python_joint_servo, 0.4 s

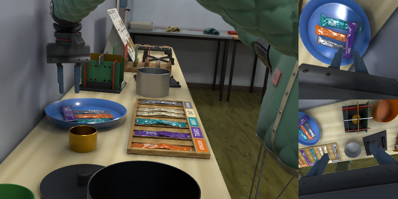R joints 138 57 -111 115 121 -98 55, 613 -293 310, 0 0 -100, 0 -100 0, 110. L joints 117 25 -114 101 -67 76 -8, 743 -2 82, -2 1 -100, 97 24 -2, 30. Torso joints 449. Camera 579 915 328, -6 -96 -28, -100 4 6
right.servo_j([2.417, 0.990, -1.940, 2.000, 2.114, -1.711, 0.963])
right.gripper.move(0.110)
left.servo_j([2.037, 0.432, -1.981, 1.767, -1.172, 1.321, -0.137])
left.gripper.move(0.030)
torso.move(0.449)

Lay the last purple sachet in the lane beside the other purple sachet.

left.servo_j([2.001, 0.434, -2.017, 1.777, -1.204, 1.268, -0.128])
left.gripper.move(0.039)
